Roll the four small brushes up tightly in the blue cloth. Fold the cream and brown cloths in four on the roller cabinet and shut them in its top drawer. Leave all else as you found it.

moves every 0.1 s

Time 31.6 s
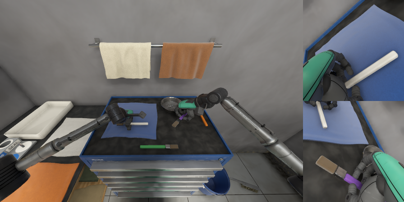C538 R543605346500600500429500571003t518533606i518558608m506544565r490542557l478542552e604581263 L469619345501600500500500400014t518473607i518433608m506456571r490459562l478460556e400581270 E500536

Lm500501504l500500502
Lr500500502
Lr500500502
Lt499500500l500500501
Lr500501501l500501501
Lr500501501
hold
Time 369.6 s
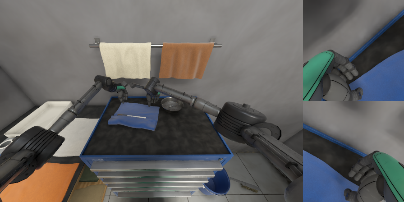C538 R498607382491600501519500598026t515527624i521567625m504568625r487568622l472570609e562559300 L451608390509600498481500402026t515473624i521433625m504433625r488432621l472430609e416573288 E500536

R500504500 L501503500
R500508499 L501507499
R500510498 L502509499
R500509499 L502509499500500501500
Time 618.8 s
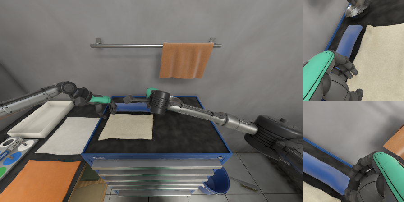C538 R497585354487592538501462593024t515528624i521566626m504567625r488566621l472568610e585564291 L442599346506600493423500436030t515476624i521431625m504431625r488430622l472429609e379549262 E500536

R503493499507500500500 L498506494500517500500
R503493498508500500500 L498507495500517501500
R503492498508500500500 L498507495500517501500
R503492498508500500500 L498508494500517500500
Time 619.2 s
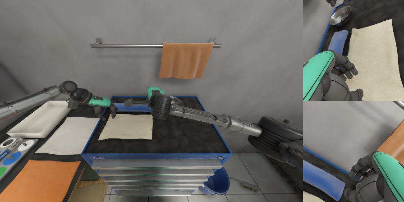C538 R499581354488587547500452588024t515528624i521566626m504567625r488566621l472568610e587565290 L441602344504600493410500456030t515476624i521431625m504431625r488430622l472429609e381551264 E500536

R503492499507500500500 L498508494500517500500
R502493498507500500500 L499508494500517500500
R502493499508500500500 L499507495500517500500e506501510
R503493498508500500500 L498508495500517500500
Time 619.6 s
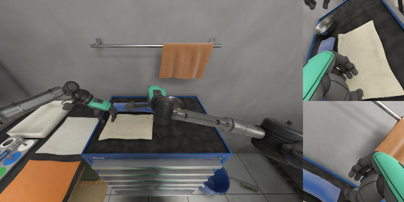C538 R500578354488582556500443582024t515528624i521566626m504567625r488566621l472568610e589565289 L440605341502600492402500479030t515476624i521431625m504431625r488430622l472429609e383552267 E500536

R503492498508500500500 L498507495500517501500
R503492499507500500500 L498507494499516501500
R502495499 L499504496499511500500
hold
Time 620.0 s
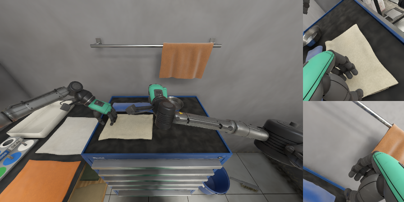C538 R501575354488576563500436577024t515528624i521566626m504567625r488566621l472568610e590565288 L439608339500600491400500500030t515476624i521431625m504431625r488430622l472429609e385553270 E500536

hold
L500500500
hold
L500502500
L500506500
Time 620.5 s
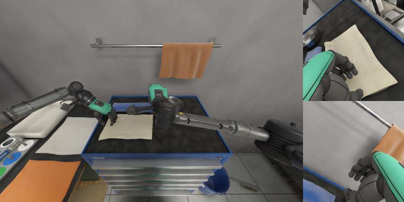C538 R501575354488576563500436577024t515528624i521566626m504567625r488566621l472568610e590565288 L439608339500600491400500501030t515476624i521431625m504431625r488430622l472429609e385554271 E500536

L500509500
L500510500
L500510500
L500511499501499501500
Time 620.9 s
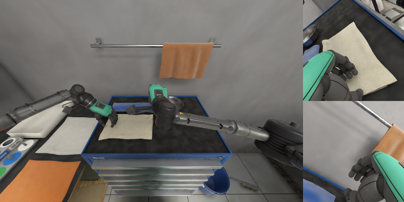C538 R501575354488576563500436577024t515528624i521566626m504567625r488566621l472568610e590565288 L439612339500600491400500501030t515476624i521431625m504431625r488430622l472429609e386555271 E500536

L500508499
L500504500500500500500
hold
hold
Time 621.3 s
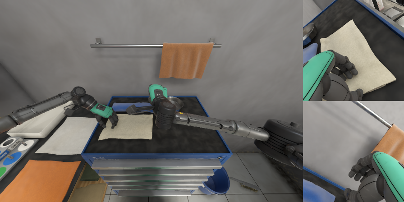C538 R501575354488576563500436577024t515528624i521566626m504567625r488566621l472568610e590565288 L439614339500600491400500500030t515476624i521431625m504431625r488430622l472429609e386556271 E500536

Li500500501
L500501500
hold
L500502499m500499501
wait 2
Li501499500
Lt501501501
L500502500
hold
Lt500495500i500506500m500505500r500505500l500505500
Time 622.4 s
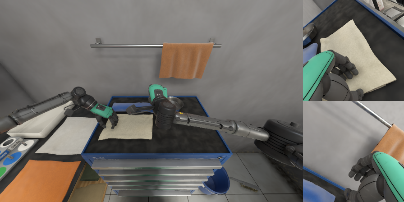C538 R501575354488576563500436577024t515528624i521566626m504567625r488566621l472568610e590565288 L439615339500600492400500500030t515476625i522431626m504431625r488430622l472429609e386556271 E500536

Lt500493500
Li499506500m500505500r500505500l500505500
Lt500494499i499507499m500505500r500505500l500506500
L499503500t500494499i500507499m500505500r500505500l500506500
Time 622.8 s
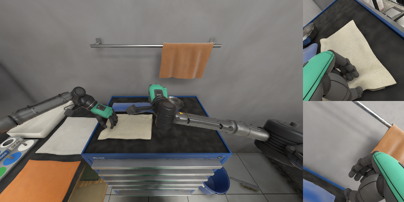C538 R501575354488576563500436577024t515528624i521566626m504567625r488566621l472568610e590565288 L440615339500600492400500500018t515470625i521437626m504436625r488436622l472435610e386556271 E500536

Lt500494500i500506500m500505500r500505500l500506500
Lt500495500i500505500m500505500r500505500l500506500
L499502499t500494500i500506500m500505500r500505500l500506500
Lt500492499i500507499m500505500r500505500l501506500
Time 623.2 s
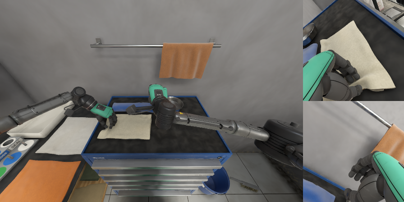C538 R501575354488576563500436577024t515528624i521566626m504567625r488566621l472568610e590565288 L439615339500600492400500500010t515467625i521443626m504442625r488442622l472443610e386556271 E500536

Lt500492499i500507499m500505500r500505500l501506500
L499503500t500491499i500507499m500505500r500505500l500506500
Lt500497499i500507499m500505500r500506500
Li500507498m500506500r500506500
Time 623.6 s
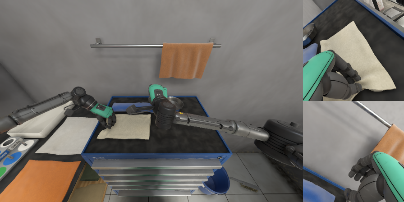C538 R501575354488576563500436577024t515528624i521566626m504567625r488566621l472568610e590565288 L439615339500600492400500500003t515464626i522447626m504446626r487448622l472450610e386556271 E500536

L499503500i499503499m500506499r500505499
Lt500494498i499503499m500504499
Lt501485496i499506498m500502498
Lt502477493i499511496m500504497r500501500
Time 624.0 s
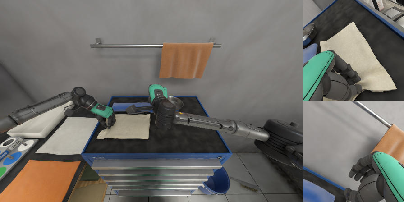C538 R501575354488576563500436577024t515528624i521566626m504567625r488566621l472568610e590565288 L440615339500600492400500500002t515466626i521449626m504449626r487452621l472451610e386556271 E500536

Lt503472489i498514494m500506496
L499502500
Lm501506497
hold
hold
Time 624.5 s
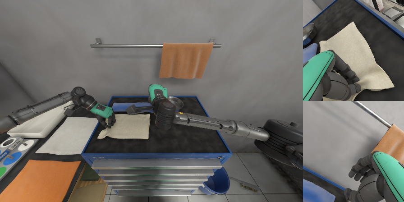C538 R501575354488576563500436577024t515528624i521566626m504567625r488566621l472568610e590565288 L439615339500600492400500500000t513464625i517448626m504449625r487453622l472451610e386556271 E500536

L500503500
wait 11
R506500501 L500499501
R513499501 L501496501
R517499501e516494492 L503493501
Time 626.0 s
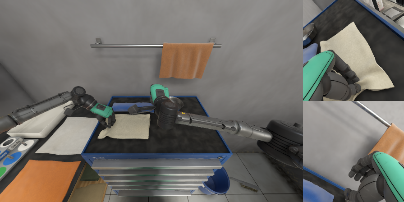C538 R503575354488576563500436577024t515528624i521566626m504567625r488566621l472568610e592565287 L440614339500600491400500500000t513464625i517448626m504449625r487453622l472451610e386556271 E500536

R517498501e516493492 L504491500
R517498500501500500500e515494491 L504490500
R517498500 L504489500
R516498500 L506488500
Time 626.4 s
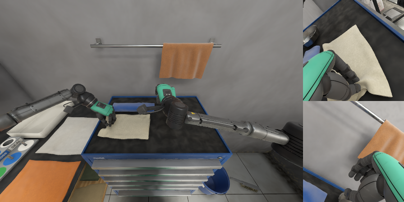C538 R510575354488576564500436576024t515528624i521566626m504567625r488566621l472568610e598563283 L441610340500600492400500500000t513464625i517448626m504449625r487453622l472451610e386555271 E500536

R517498501 L507488499
R517499501 L507488500
R517499500 L507487500
R517499500 L507487500
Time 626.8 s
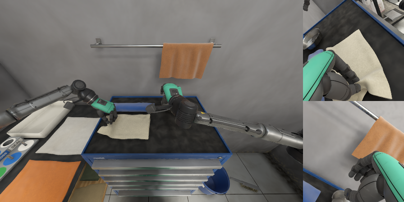C538 R517574354488576564500436576024t515528624i521566626m504567625r488566621l472568610e604561279 L444606339500600492400500500000t513464625i517448626m504449625r487453622l472451610e386554272 E500536

R517498500 L508488499
R516498500 L509489500
R516498500 L510490500
R517499501 L511491500
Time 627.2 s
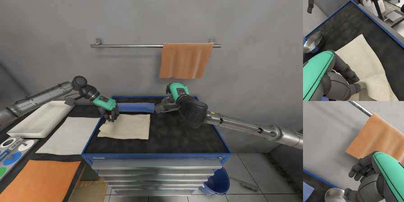C538 R523573354488576564500435576024t515528624i521566626m504567625r488566621l472568610e609560274 L447601340500600492400500500000t513464625i517448626m504449625r487453622l472451610e387553273 E500536

R517499501 L511492499
R517498500 L512492500
R516498500e512490488 L512492500
R516498500 L512493500
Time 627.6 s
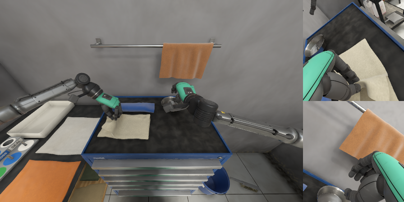C538 R530573354488576564500435576024t515528624i521566626m504567625r488566621l472568610e614557269 L452598339500600491400500500000t513464625i517448626m504449625r487453622l472451610e388552275 E500536

R517499500 L512494499
R517499500 L513496500
R517498500 L514497500
R516498501 L514498500
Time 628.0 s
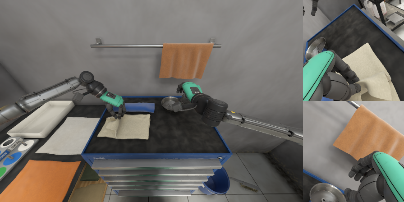C538 R537572355488576564500435576024t515528624i521566626m504567625r488566621l472568610e618554264 L457596340500600492400500500000t513464625i517448626m504449625r487453622l472451610e390552277 E500536

R516498501 L514498499
R517499500 L514499499
R517498500 L514500500
R516498500 L514501500e505498506
